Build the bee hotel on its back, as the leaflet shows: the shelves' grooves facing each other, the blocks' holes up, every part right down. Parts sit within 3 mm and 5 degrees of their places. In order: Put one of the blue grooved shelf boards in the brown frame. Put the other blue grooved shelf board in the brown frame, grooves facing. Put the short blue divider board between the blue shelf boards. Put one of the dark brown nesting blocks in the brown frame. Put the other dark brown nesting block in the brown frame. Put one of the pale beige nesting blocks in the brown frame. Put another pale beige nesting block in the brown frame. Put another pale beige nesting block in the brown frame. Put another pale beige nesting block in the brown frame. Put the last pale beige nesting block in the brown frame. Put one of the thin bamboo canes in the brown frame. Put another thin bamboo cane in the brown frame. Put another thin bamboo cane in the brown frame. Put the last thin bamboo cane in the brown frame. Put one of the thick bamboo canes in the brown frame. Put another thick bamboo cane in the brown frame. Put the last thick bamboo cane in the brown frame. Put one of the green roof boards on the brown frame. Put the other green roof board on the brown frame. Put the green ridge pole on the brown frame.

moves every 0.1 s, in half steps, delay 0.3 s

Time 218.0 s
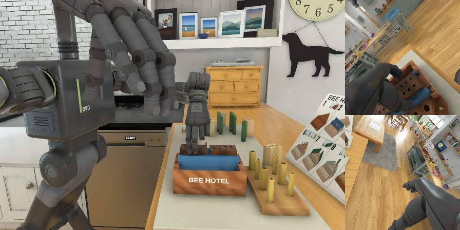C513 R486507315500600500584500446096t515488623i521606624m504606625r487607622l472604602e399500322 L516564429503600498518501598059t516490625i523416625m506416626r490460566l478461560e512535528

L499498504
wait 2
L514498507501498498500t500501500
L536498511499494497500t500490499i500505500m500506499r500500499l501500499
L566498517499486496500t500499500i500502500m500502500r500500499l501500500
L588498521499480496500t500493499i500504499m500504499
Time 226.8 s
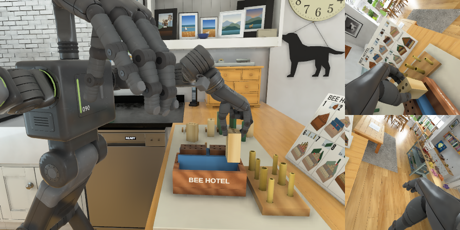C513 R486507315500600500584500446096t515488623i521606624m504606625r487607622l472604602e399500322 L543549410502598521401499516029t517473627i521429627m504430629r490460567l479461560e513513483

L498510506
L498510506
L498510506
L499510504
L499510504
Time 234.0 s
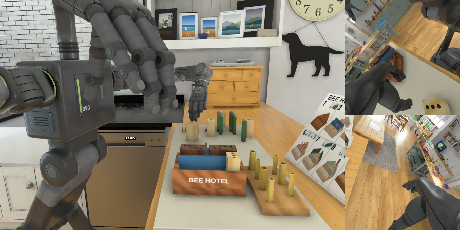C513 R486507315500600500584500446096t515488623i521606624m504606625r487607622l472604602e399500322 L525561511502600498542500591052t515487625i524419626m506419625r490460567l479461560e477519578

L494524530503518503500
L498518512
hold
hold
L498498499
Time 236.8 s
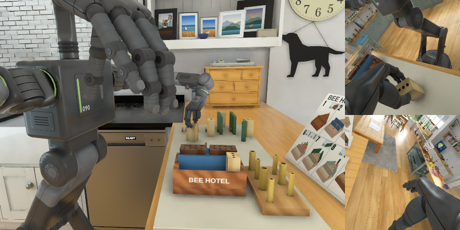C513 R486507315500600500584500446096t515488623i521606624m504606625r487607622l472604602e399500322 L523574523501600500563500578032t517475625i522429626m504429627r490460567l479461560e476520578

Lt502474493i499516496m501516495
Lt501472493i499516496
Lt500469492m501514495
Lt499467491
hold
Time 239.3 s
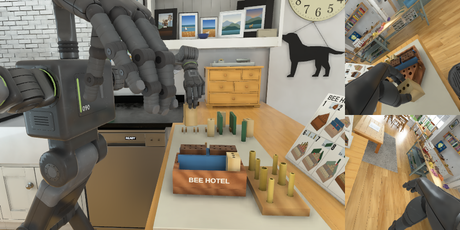C513 R486507315500600500584500446096t515488623i521606624m504606625r487607622l472604602e399500322 L517541478501600501481500598029t517476627i521432627m503433628r490460567l479461560e488515570

L489498424498458499500
L488498426498458499500
L488500426500456500500
L488498426500456500500
L489498424500456500500
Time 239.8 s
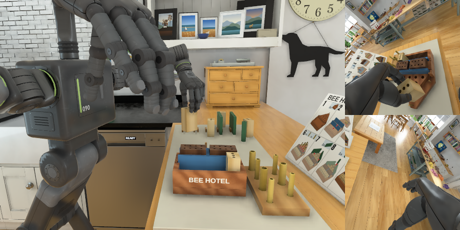C513 R486507315500600500584500446096t515488623i521606624m504606625r487607622l472604602e399500322 L515541459500600501449500586029t517476627i521432627m503433628r490460567l479461560e501512556

L489498424498458499500
L488498426498458499500e537476390
L486500425500458500500e530474381
L488500426500458500500e520472378
L488500426500458500500
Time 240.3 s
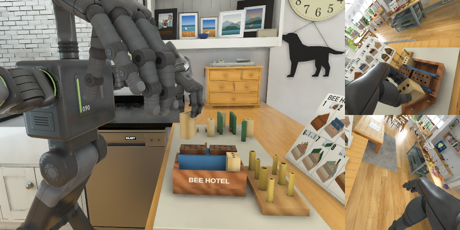C513 R486507315500600500584500446096t515488623i521606624m504606625r487607622l472604602e399500322 L512541440500600500422500563029t517476627i521432627m503433628r490460567l479461560e513508531

L488500428499458497500
L486502431501460498500e495476388
L489502437500464500500e486458404
L492502452500472500500e482456426
L494504470498480499500e486474450
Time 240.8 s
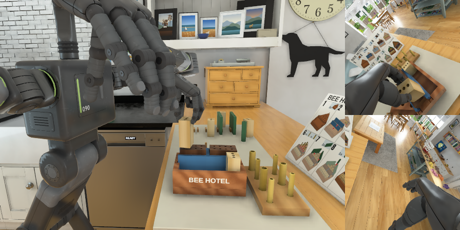C513 R486507315500600500584500446096t515488623i521606624m504606625r487607622l472604602e399500322 L510542422500600501405500532029t517476627i521432627m503433628r490460567l479461560e516502503

L496502488e492488474
hold
hold
hold
hold
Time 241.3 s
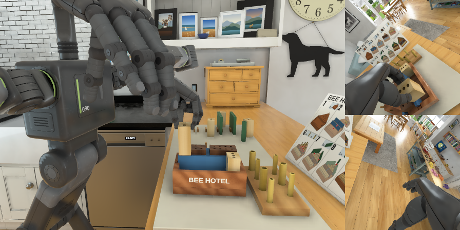C513 R486507315500600500584500446096t515488623i521606624m504606625r487607622l472604602e399500322 L509543414500600501401500517029t517476627i521432627m503433628r490460567l479461560e513496492

hold
hold
hold
L498496506
hold
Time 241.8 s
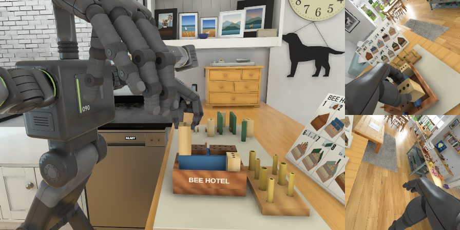C513 R486507315500600500584500446096t515488623i521606624m504606625r487607622l472604602e399500322 L509543414500600501402500518029t517476627i521432627m503433628r490460567l479461560e513496492

hold
L499498504
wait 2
L499498502
L499500502
L500504500
L499508502
L499508502
L499510504
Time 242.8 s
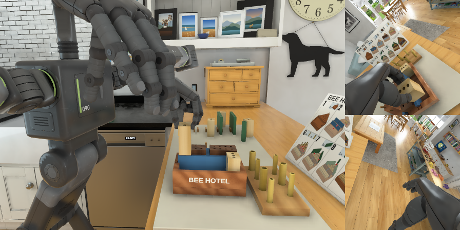C513 R486507315500600500584500446096t515488623i521606624m504606625r487607622l472604602e399500322 L509543414500600501402500518029t517476627i521432627m503433628r490460567l479461560e514497492

L499510504
L499510504
L499510504
L499510504
L499510504
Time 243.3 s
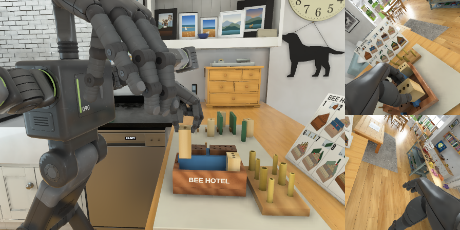C513 R486507315500600500584500446096t515488623i521606624m504606625r487607622l472604602e399500322 L509547414500600501402500518029t517476627i521432627m503433628r490460567l479461560e514498492

L499510502
L499510502
L499510504
L498510506
L498510506
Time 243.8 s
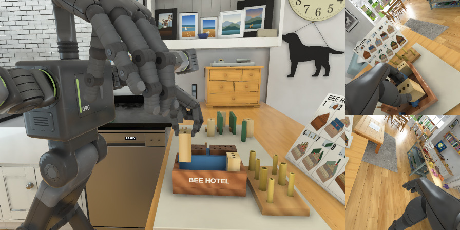C513 R486507315500600500584500446096t515488623i521606624m504606625r487607622l472604602e399500322 L509550414500600501402500518029t517476627i521432627m503433628r490460567l479461560e514500492

L498510506
L500510506
L499510504
L499512504
L497512501
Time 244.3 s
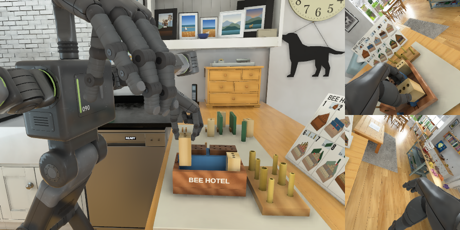C513 R486507315500600500584500446096t515488623i521606624m504606625r487607622l472604602e399500322 L509552414500600501402500518029t517476627i521432627m503433628r490460567l479461560e515502492

L499510504
L499508504500500500500
L499510504
L497510501
L496510501
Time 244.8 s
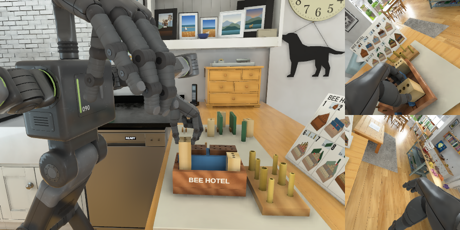C513 R486507315500600500584500446096t515488623i521606624m504606625r487607622l472604602e399500322 L509556415500600501402500518029t517476627i521432627m503433628r490460567l479461560e515504492

L495510502
L497512503
L497510503
L499510504
L499510504e499498497
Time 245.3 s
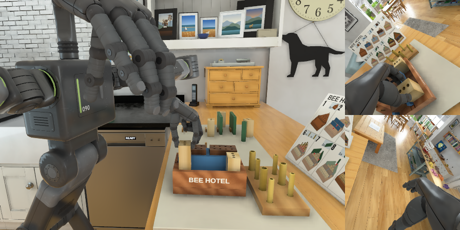C513 R486507315500600500584500446096t515488623i521606624m504606625r487607622l472604602e399500322 L508559414500600501402500518029t517476627i521432627m503433628r490460567l479461560e515506492

L499510504
L497510501
L497508501
L499510502
L499510504
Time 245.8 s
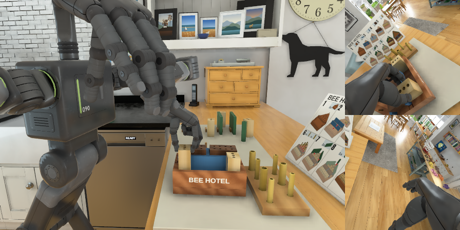C513 R486507315500600500584500446096t515488623i521606624m504606625r487607622l472604602e399500322 L508562415500600501402500518029t517476627i521432627m503433628r490460567l479461560e515506492

L499512504
L499512504
L499510502
L499510502
L499508504
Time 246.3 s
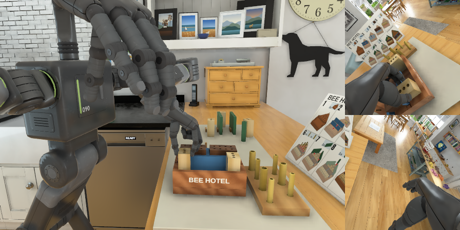C513 R486507315500600500584500446096t515488623i521606624m504606625r487607622l472604602e399500322 L508565414500600501402500518029t517476627i521432627m503433628r490460567l479461560e515508491

L499506504
hold
hold
Lt497494498i500512497m501510496
L497498501t499498499i500503499m500503499
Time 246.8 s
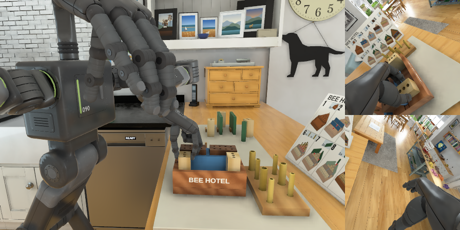C513 R486507315500600500584500446096t515488623i521606624m504606625r487607622l472604602e399500322 L508567414500600501402500518029t517476627i521432627m503433628r490460567l479461560e515509491

Lt501500500i500499500m500499500
L497498503t500499500i500497500m500497500
Lt500499500i500497500m500497500
Lt500501500i499497500m500497500
Lt500504499i500495499m500495499
L499496502t499506499i501493499m502493499
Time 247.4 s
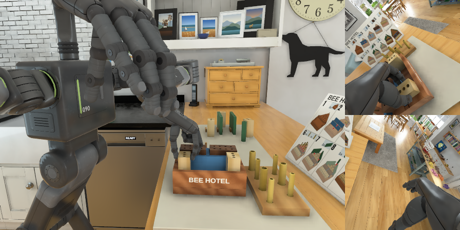C513 R486507315500600500584500446096t515488623i521606624m504606625r487607622l472604602e399500322 L508567414500600501402500518034t517479627i521430627m503430627r490460567l479461560e515509491

L499480502t499508498i502490499m502489498
L502464507t499506499i503494500m502493499
L520462533500498500500t499503499i502498499m502497499
L540472561500496500500
L558482587500492500500t499499500e510488597
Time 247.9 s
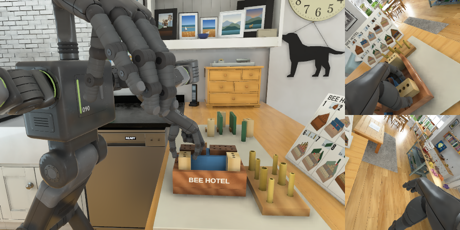C513 R486507315500600500584500446096t515488623i521606624m504606625r487607622l472604602e399500322 L508565414500600501402500518050t516486625i522420626m505421626r490460567l479461560e515508492

L567490598500492500500e504490603
L569494603500492500500e497494609
L569496603500492500500e491504609
L568496601500492500500e484506609
L569496599500492500500e478504603
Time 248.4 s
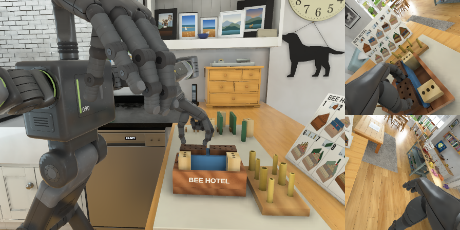C513 R486507315500600500584500446096t515488623i521606624m504606625r487607622l472604602e399500322 L520560431500600501401500513052t515487625i523420625m506420625r490460567l479461560e516506513

L570496601500492500500e472504596
L570496601500492500500e468504590
L570498601500492500500e465508587
L568498601501492498500e463508580
L570498601501492498500e461506573
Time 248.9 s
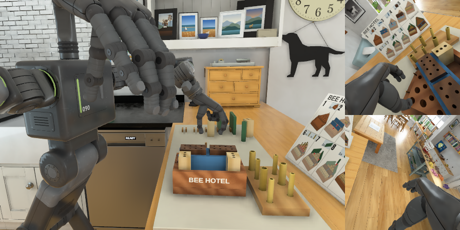C513 R486507315500600500584500446096t515488623i521606624m504606625r487607622l472604602e399500322 L539560457499600501400499506052t515486625i523420625m506420625r490460567l479461560e511507538

L570500601500492500500
L568498601500492500500
L568496601498492499500
L568498601499492497500
L570500601501492498500e473502533
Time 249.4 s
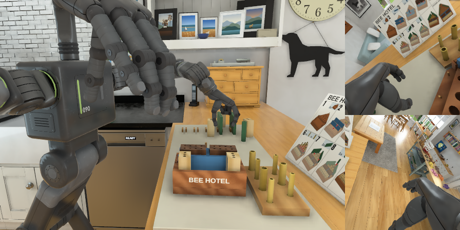C513 R486507315500600500584500446096t515488623i521606624m504606625r487607622l472604602e399500322 L554560479499600501400499500052t515486625i523420625m506420625r490460567l479461560e502509555

L571500600501492498500
L571500600500492500500
L569506599500492500500
L569508599501492498500
L567510598501492498500
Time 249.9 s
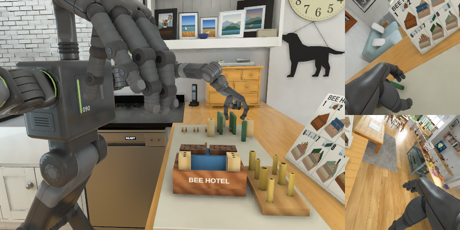C513 R486507315500600500584500446096t515488623i521606624m504606625r487607622l472604602e399500322 L571560503500600500400500494052t515486625i523420625m506420625r490460567l479461560e496510563

L567510598499492497500e504500495
L564512595499492497500
L558514587501494498500
L542520562501496498500
L524522534
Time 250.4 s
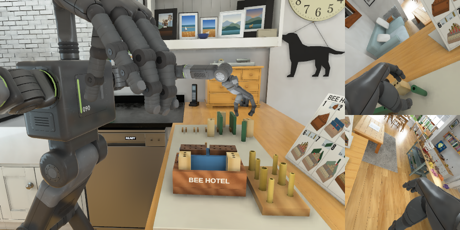C513 R486507315500600500584500446096t515488623i521606624m504606625r487607622l472604602e399500322 L590563529499600500401499487052t515486625i523420625m506420625r490460567l479461560e496512563

L510516514501498498500
hold
hold
hold
hold
